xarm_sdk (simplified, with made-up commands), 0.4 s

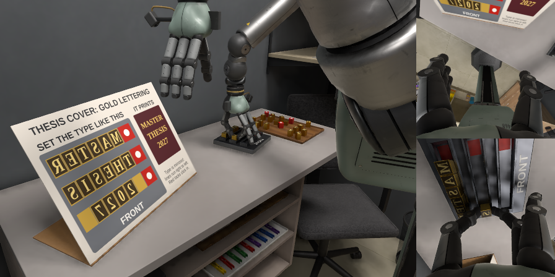R 445 -385 897, -5 2 -100, -97 25 6, 14, tips 0 -16 144, 23 84 143, 0 15 146, -23 79 145. L 408 51 1179, 0 0 -100, 0 -100 0, 126, tips 0 76 145, 23 -74 147, 0 -74 147, -23 -74 147. Base. Camera 147 613 1316, 35 -85 -39, -92 -38 1
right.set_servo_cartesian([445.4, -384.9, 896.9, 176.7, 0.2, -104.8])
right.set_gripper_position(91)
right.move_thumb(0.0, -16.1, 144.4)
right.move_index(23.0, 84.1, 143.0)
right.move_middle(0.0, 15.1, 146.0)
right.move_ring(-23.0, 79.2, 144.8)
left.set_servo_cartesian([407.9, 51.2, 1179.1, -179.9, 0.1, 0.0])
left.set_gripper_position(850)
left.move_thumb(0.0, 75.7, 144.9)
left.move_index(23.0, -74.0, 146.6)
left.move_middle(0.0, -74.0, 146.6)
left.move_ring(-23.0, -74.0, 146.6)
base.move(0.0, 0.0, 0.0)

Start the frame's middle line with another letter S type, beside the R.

right.set_servo_cartesian([445.4, -385.2, 896.2, 176.7, 0.2, -104.8])
right.set_gripper_position(97)
right.move_thumb(0.0, -17.1, 144.4)
right.move_index(23.0, 84.0, 143.1)
right.move_middle(0.0, 16.2, 146.0)
right.move_ring(-23.0, 78.9, 145.0)
left.set_servo_cartesian([408.1, 51.1, 1179.0, -180.0, 0.1, 0.0])
base.move(0.0, 0.1, 0.0)
